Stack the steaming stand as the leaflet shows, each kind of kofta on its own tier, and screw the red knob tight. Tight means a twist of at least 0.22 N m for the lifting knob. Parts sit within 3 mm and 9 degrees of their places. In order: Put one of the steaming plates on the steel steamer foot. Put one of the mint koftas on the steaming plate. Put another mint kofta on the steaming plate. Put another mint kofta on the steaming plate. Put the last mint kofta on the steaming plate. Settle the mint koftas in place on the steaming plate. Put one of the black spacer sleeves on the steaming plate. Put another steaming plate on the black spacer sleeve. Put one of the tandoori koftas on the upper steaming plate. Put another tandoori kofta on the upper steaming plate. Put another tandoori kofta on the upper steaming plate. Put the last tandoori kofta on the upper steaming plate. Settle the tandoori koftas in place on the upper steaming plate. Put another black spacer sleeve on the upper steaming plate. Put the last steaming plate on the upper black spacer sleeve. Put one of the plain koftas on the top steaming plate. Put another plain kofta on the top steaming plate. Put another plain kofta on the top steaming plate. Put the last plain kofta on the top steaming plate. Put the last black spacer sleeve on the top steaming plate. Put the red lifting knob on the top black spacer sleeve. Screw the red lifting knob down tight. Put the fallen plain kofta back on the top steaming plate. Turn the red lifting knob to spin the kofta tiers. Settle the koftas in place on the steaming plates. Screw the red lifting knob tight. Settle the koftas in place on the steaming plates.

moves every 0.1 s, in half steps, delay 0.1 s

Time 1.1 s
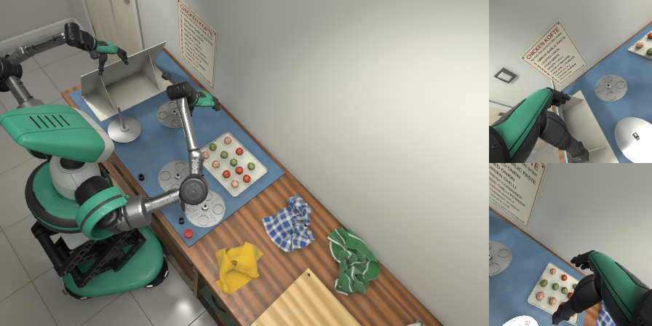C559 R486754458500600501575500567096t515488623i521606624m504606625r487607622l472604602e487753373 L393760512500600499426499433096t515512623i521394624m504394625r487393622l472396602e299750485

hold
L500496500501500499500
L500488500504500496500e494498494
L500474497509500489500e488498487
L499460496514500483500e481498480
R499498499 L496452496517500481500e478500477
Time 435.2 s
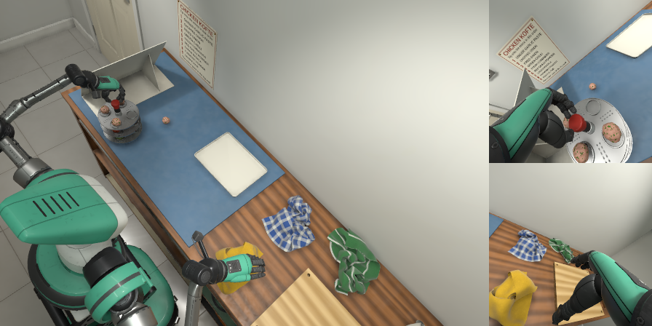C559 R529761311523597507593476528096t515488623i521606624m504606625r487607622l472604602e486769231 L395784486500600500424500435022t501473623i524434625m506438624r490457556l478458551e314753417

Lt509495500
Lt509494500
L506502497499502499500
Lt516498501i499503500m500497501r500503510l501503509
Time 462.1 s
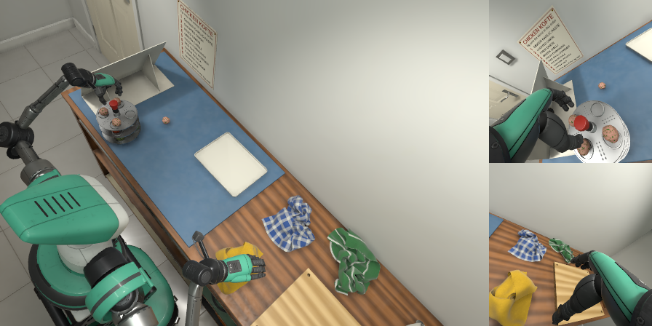C559 R529761311523597507593476528096t515488623i521606624m504606625r487607622l472604602e486769231 L393775484500600500441500419056t515489624i524417625m507418625r490460566l478461560e319774426

L527430479500510500500
L546418464500516500500
L570418446500526500500e552450531
L586430434500532500500e552446528
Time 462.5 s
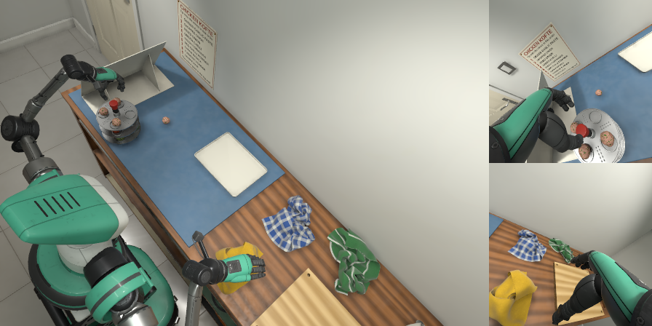C559 R529761311523597507593476528096t515488623i521606624m504606625r487607622l472604602e486769231 L400761479500600500435501424056t515489624i524417625m507418625r490460566l478461560e324769431

L592450431501536501500e546452522
L586470434500536500500
L566484450500530500500
L545494468499520499500
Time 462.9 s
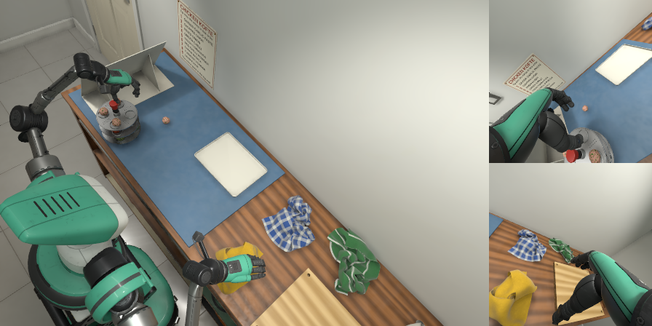C559 R529762311523597507593476528096t515488623i521606624m504606625r487607622l472604602e486769231 L418752465500600501418500442056t515489624i524417625m507418625r490460566l478461560e334759435

L522498485499510499500
hold
hold
hold
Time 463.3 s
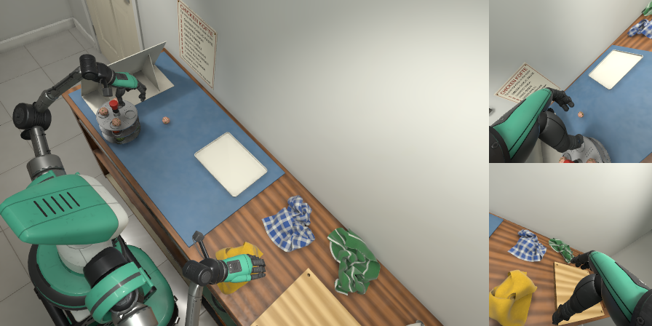C559 R529761311523597507593476528096t515488623i521606624m504606625r487607622l472604602e486769231 L422752462500600500415500448056t515489624i524417625m507418625r490460566l478461560e337757437

L500500500 B500501500
B498506500
B496513500
B493520500
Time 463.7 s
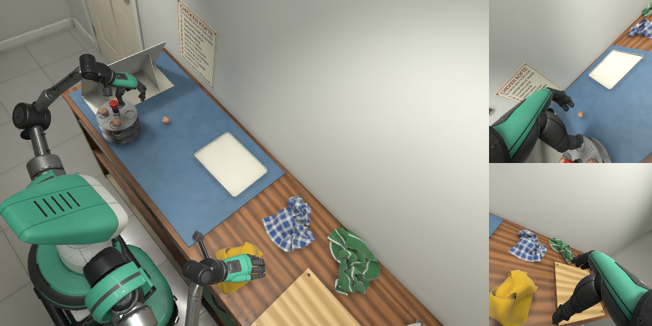C559 R529762312523597507593476527096t515488623i521606624m504606625r487607622l472604602e485769231 L421752463500600500415500447056t515489624i524417625m507418625r490460566l478461560e336757437

B491527500
B489533500
B488539500
B486544500
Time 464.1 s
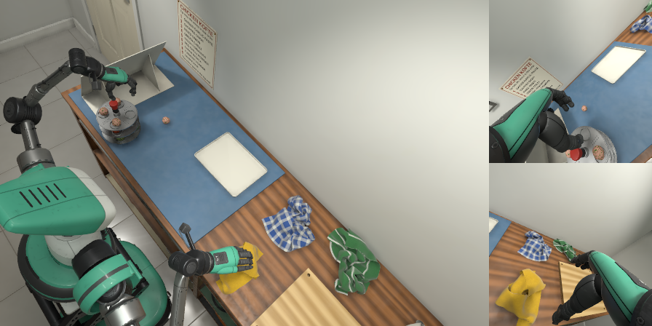C559 R518761318523597507593476528096t515488623i521606624m504606625r487607622l472604602e476769237 L410752469500600500415500447056t515489624i524417625m507418625r490460566l478461560e327757442

B484548500
B483551500
B483554500
B482556499
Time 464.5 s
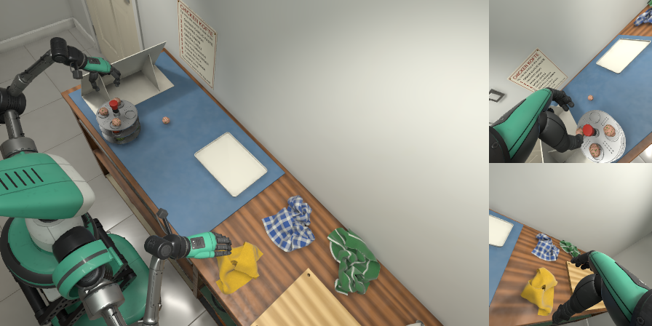C559 R500761328523597507593476528096t515488623i521606624m504606625r487607622l472604602e459769247 L392752480500600500415500447056t515489624i524417625m507418625r490460566l478461560e310757452

B482555500
B482555500
B483554500
B483551499
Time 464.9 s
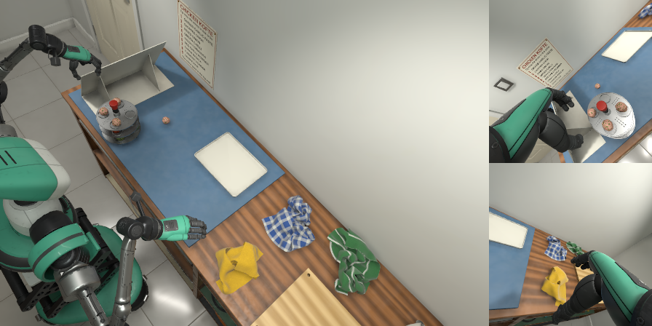C559 R480761340523597507593476527096t515488623i521606624m504606625r487607622l472604602e439769259 L372752492500600500415500447056t515489624i524417625m507418625r490460566l478461560e290757464

B484547500
B486544500
B488539500
B489533500
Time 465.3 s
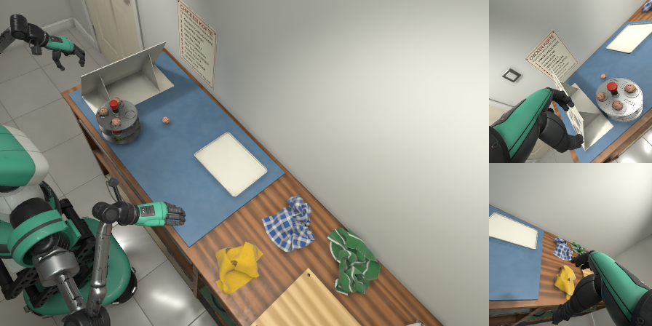C559 R463761350523597507593476527096t515488623i521606624m504606625r487607622l472604602e421769269 L355752502500600500415500448056t515489624i524417625m507418625r490460566l478461560e273757475

B491526500
B494520500
B496513500
hold
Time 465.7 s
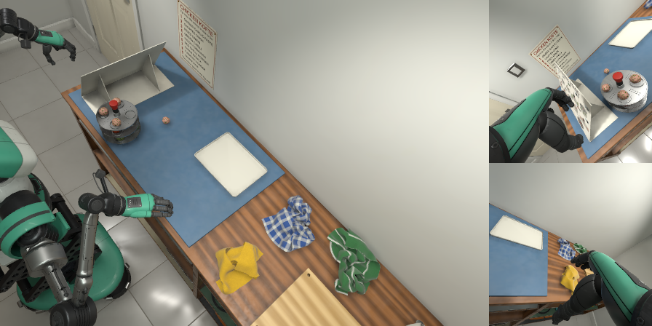C559 R453761356523597507593476527096t515488623i521606624m504606625r487607622l472604602e411769275 L346752507500600500415500448056t515489624i524417625m507418625r490460566l478461560e262757481

hold
hold
hold
hold
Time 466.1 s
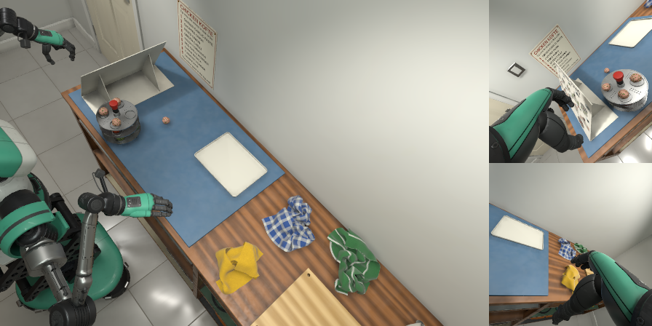C559 R453762356523597507593476527096t515488623i521606624m504606625r487607622l472604602e410769276 L346752507500600500415500448056t515489624i524417625m507418625r490460566l478461560e261757482

hold
hold
R498500504503500503500
R497502514508498506500
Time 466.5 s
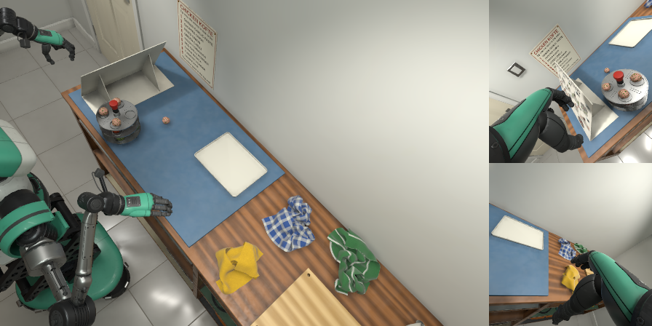C559 R453761356523597507593476527096t515488623i521606624m504606625r487607622l472604602e410769276 L346752507500600500415500448056t515489624i524417625m507418625r490460566l478461560e261757482

R494504525514498509500
R491504537521498513500
R486504546528498518500
R482502556533498523500
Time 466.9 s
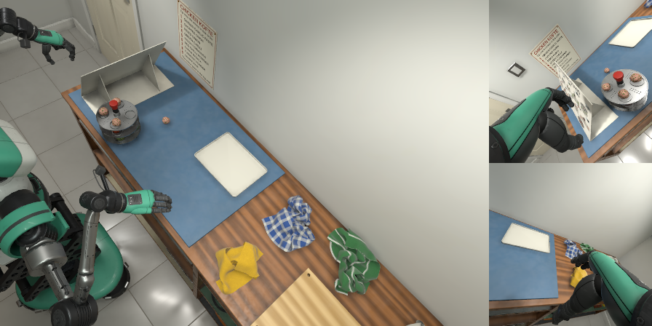C559 R451762362516597518594480526096t515488623i521606624m504606625r487607622l472604602e411769277 L346752507500600500415500448056t515489624i524417625m507418625r490460566l478461560e261757482

R476502565538498530500
R470498570542498538500
R464494576547500546500
R459486581551502553500
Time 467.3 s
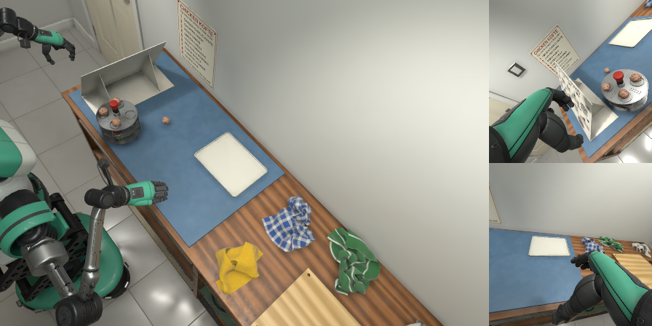C559 R445762377494590543597495524096t515488623i521606624m504606625r487607622l472604602e413768279 L346752507500600500415500448056t515489624i524417625m507418625r490460566l478461560e261757482

R456478584555504563500
R453468584556508573500
R456456581556510585500
R459446576555512597500
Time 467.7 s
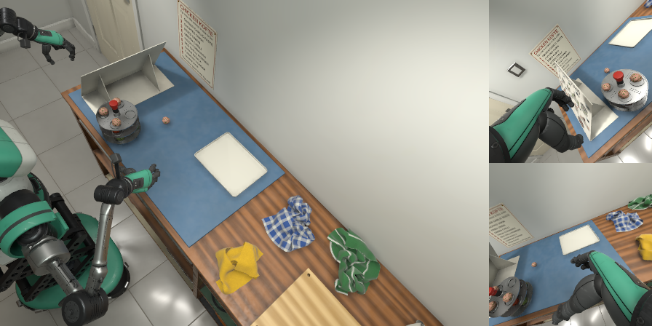C559 R435756395462557573592530525096t515488623i521606624m504606625r487607622l472604602e417768282 L346752507500600500415500448056t515489624i524417625m507418625r490460566l478461560e261757482

R467436570553514607500
R480428563550514618500
R497422555545514628500e519510523
R517422547541514638500e522518526 Le500502503
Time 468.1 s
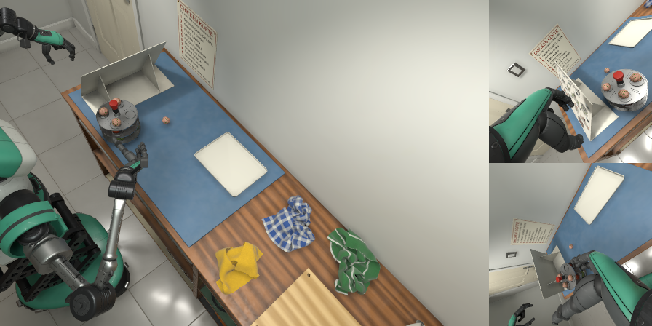C559 R429740409450491586551577538096t515488623i521606624m504606625r487607622l472604602e421769286 L346752507500600500415500448056t515489624i524417625m507418625r490460566l478461560e261757482

R536428540536510648500
R556436532532506658500
R569446526529500666500
R567464521526494666500
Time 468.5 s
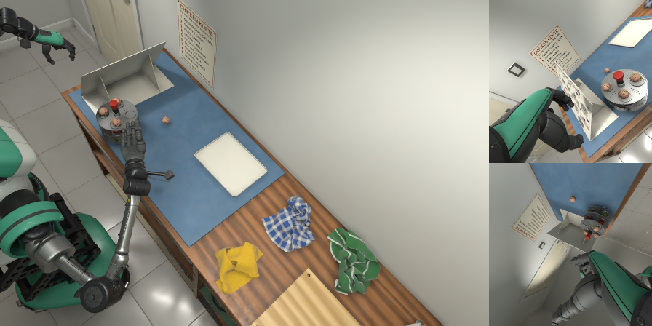C559 R439724416496439579466576556096t515488623i521606624m504606625r487607622l472604602e426772292 L346752507500600500415500448056t515489624i524417625m507418625r490460566l478461560e261758482

R551480515521486655500
R528490512517480636500
R515492507516480621500
R518492505516484612500
